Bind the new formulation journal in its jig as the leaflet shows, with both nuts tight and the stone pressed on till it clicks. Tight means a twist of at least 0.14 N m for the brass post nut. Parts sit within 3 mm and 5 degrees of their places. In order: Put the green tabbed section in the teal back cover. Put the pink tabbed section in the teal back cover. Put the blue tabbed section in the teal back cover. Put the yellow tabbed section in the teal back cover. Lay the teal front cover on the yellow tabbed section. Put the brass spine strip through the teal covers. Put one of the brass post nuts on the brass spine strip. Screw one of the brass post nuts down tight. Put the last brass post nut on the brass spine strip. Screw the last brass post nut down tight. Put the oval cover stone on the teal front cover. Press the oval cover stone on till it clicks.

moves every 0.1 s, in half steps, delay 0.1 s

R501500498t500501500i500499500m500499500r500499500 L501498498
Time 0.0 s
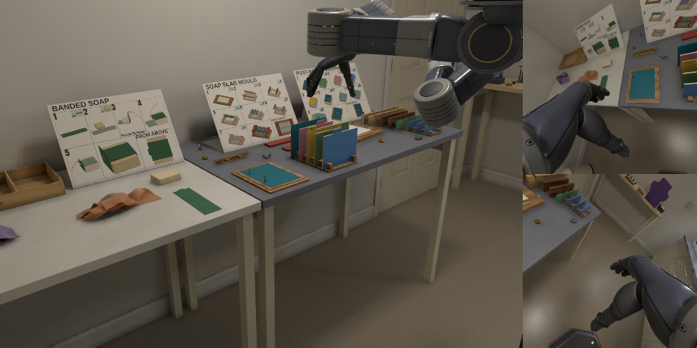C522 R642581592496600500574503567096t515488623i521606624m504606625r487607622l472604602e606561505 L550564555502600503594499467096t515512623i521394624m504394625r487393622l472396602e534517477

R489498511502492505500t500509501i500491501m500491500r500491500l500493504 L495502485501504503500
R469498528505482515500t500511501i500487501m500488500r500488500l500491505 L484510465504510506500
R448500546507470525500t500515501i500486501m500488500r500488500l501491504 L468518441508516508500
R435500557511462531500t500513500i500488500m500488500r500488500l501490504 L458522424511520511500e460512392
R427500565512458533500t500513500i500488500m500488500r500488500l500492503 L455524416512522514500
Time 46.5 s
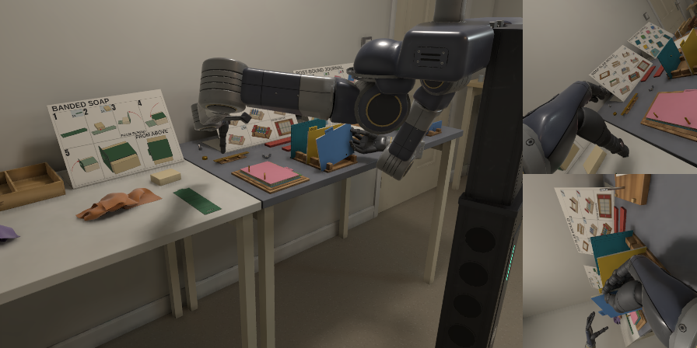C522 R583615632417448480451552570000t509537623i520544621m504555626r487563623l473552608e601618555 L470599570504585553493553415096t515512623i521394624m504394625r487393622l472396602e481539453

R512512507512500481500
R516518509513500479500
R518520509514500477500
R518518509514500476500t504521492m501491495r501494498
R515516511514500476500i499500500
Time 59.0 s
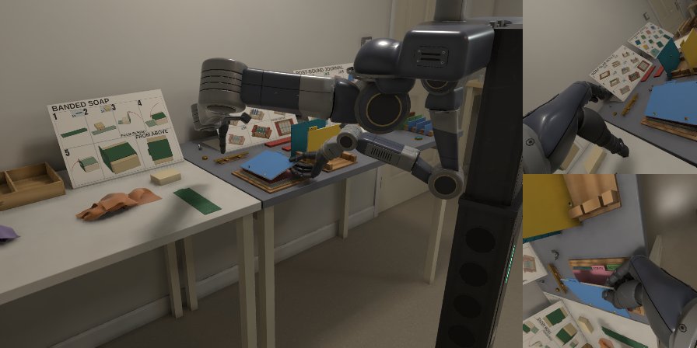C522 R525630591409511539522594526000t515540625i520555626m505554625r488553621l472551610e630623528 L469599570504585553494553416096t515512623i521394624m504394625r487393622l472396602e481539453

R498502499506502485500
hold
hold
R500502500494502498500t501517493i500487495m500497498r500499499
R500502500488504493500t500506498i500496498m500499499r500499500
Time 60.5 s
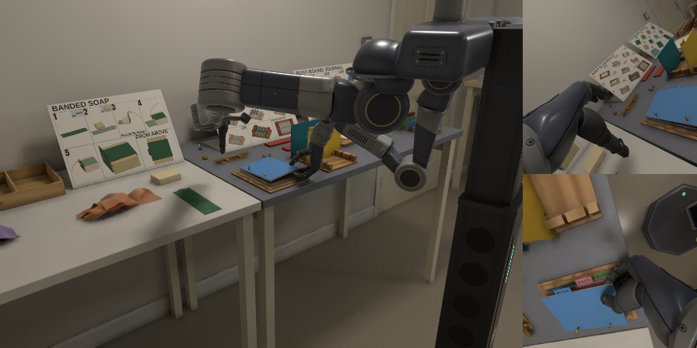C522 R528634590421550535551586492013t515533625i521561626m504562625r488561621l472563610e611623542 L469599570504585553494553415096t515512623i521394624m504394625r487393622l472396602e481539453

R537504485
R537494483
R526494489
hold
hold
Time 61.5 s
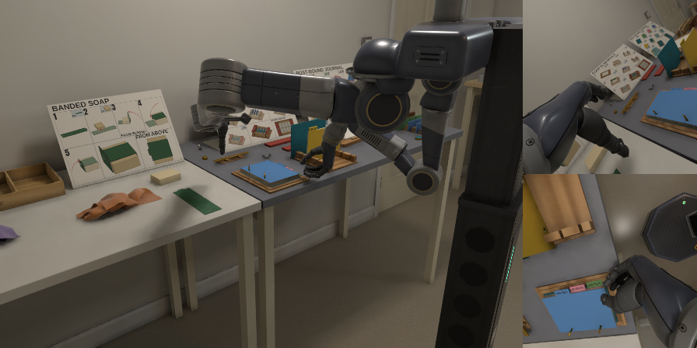C522 R536630588419548533551586501013t515533625i521561625m504560625r488561621l472563610e618624537 L469598566503585553495553415096t515512623i521394624m504394625r487393622l472396602e481538450

R523408529540458502500 L488488398500486500500
R527402535543456500500 L488490393500486500500
R527404539543456500500 L487490395500486500500
R532412548543454500500 L486490397500486500500
R540424560543454500500 L486490397500486500500
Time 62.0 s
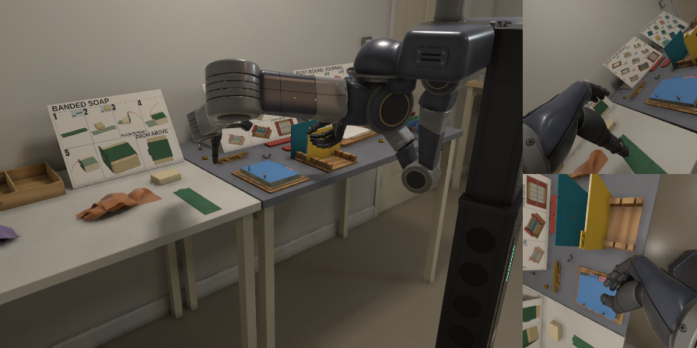C522 R542605597409538514540576551013t515533625i521561625m504560625r488561621l472563610e616623540 L464596538495585553507553416096t515512623i521394624m504394625r487393622l472396602e487536424

R549442574543456500500 L487490395500486500500
R554458583543456500500 L487490395500486500500
R559476587543454500500 L487490395500486500500
R562490591543454500500 L488490398501486498500
R561498592543456500500 L486490397501486498500
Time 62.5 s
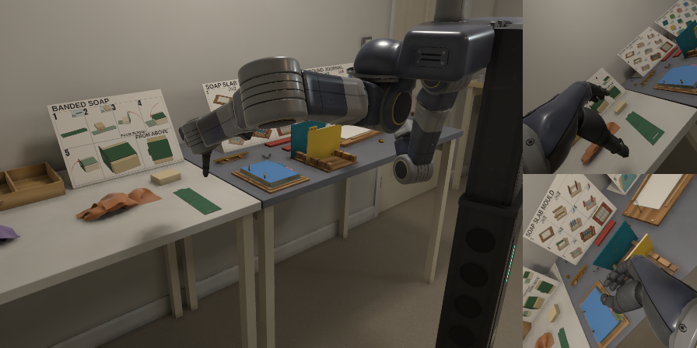C522 R556593618408538489509547588013t515533625i521561625m504560625r488561621l472563610e613622549 L459593509488584553519554418096t515512623i521394624m504394625r487393622l472396602e503533402

R560500592545456501500 L487490400500486500500
R560500590545456501500 L489492411500488500500
R560504590544456499500 L491494432500490500500
R556518586544456499500 L496496464
R549536574543456500500 L498498488
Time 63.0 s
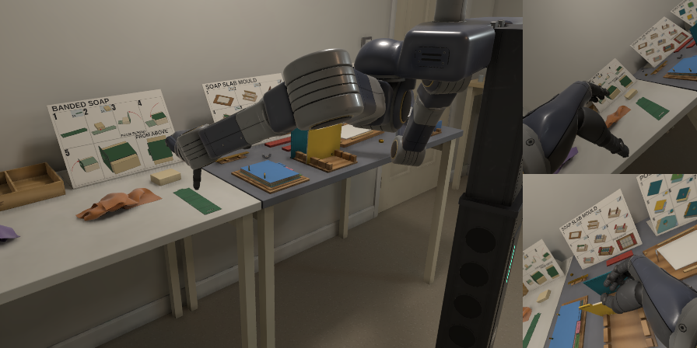C522 R573594642418547468468508594013t515533625i521561625m504560625r488561621l472563610e615615569 L456591485482584552528555421096t515512623i521394624m504394625r487393622l472396602e519529390

R532558548539462501500
R513568521532470500500
R503562503520482499500 L503498499
R501546498
R502526496
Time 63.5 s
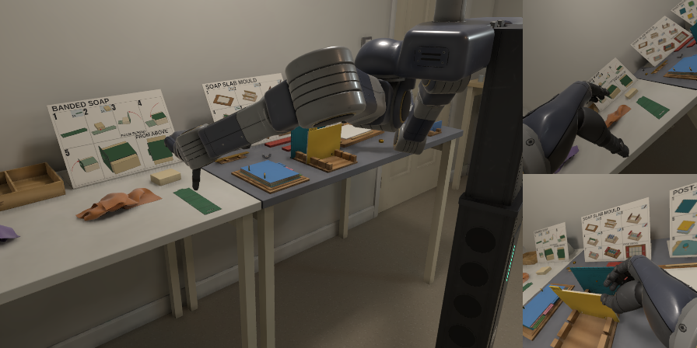C522 R579609651428556460443483580013t515533625i521561625m504560625r488561621l472563610e619608580 L455591485482584551528554421096t515512623i521394624m504394625r487393622l472396602e519529390

hold
hold
hold
R493504495
R484508491
R481512488501498498500
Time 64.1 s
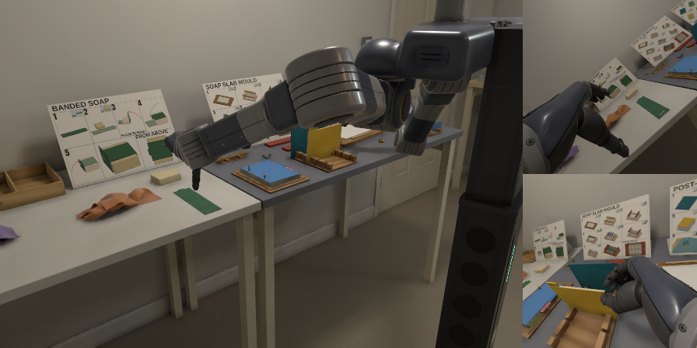C522 R578612651427556460443483580013t515533625i521561625m504560625r488561621l472563610e619609579 L455591485482584551528554421096t515512623i521394624m504394625r487393622l472396602e519529390

R484514487
R486512488500500500500
R487512488
R492508492
hold
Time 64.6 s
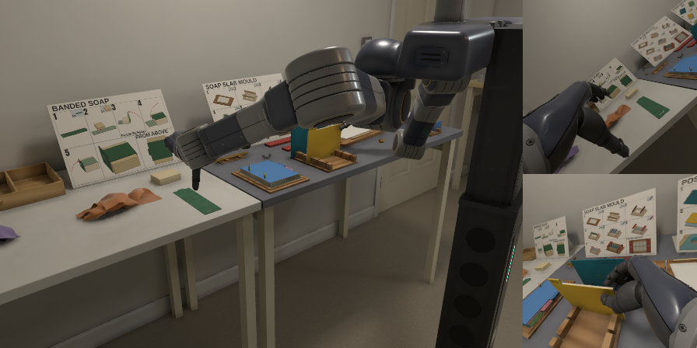C522 R574615648428557460442484580013t515533625i521561625m504560625r488561621l472563610e617612575 L455591485482584551528554421096t515512623i521394624m504394625r487393622l472396602e519529390

hold
hold
Rt500506499i500497500m500496500r500495500l500494500 L506502526500504500500
Rt500506499 L511504558500508500500
Rt500505500i500496500m500496500l500494500 L515506584500512500500
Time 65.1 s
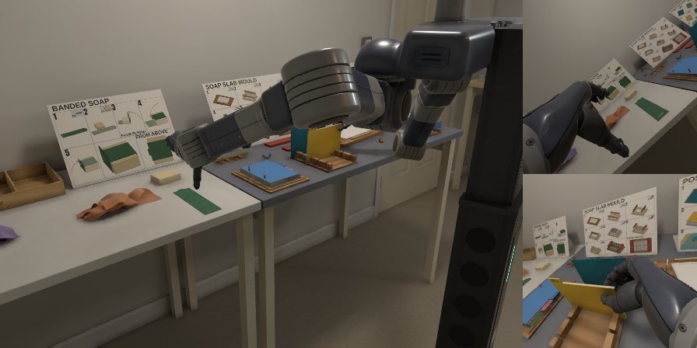C522 R573616647428557460442484580009t515535624i521559625m504559625r488559622l472561610e617612575 L456591489483584552527554420096t515512623i521394624m504394625r487393622l472396602e518529390

R502496501t500503500i500496500m500495500r500495500l500494499 L518508598500514500500
R510482506t500503500i500496500r500495500 L517508605499514502500
R521464513t500499500i500497500m500495500 L517506605499514502500
R528450516496502500500t500505498i500499499m500500499r500497500 L518506603500516500500
R530444517490506502500t502515495i500495498m500498498 L518508603500516500500
